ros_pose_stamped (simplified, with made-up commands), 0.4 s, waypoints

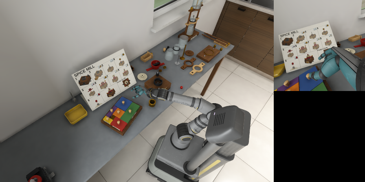R 463 -9 998, 68 54 -50, 61 -79 -1, 32, tips 12 8 105, 13 70 106, 6 36 62. Base. Camera 130 553 1856, 29 -54 -79, -89 -46 -1
pose: {position: {x: 0.4626, y: -0.0091, z: 0.9977}, orientation: {x: -0.820, y: -0.279, z: -0.471, w: 0.167}}
gripper: {position: 0.0325}
thumb: {thumb_x: 0.0124, thumb_y: 0.0081, thumb_z: 0.1047}
index: {index_x: 0.0128, index_y: 0.0702, index_z: 0.1055}
middle: {middle_x: 0.0057, middle_y: 0.0361, middle_z: 0.0623}
base: {forward: 0.0000, left: 0.0000, turn_left: 0.000}

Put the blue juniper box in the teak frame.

pose: {position: {x: 0.4603, y: -0.0109, z: 0.9995}, orientation: {x: -0.820, y: -0.279, z: -0.471, w: 0.167}}
gripper: {position: 0.0323}
thumb: {thumb_x: 0.0126, thumb_y: 0.0085, thumb_z: 0.1046}
index: {index_x: 0.0128, index_y: 0.0704, index_z: 0.1055}
middle: {middle_x: 0.0056, middle_y: 0.0362, middle_z: 0.0616}
base: {forward: 0.0000, left: -0.0001, turn_left: 0.000}
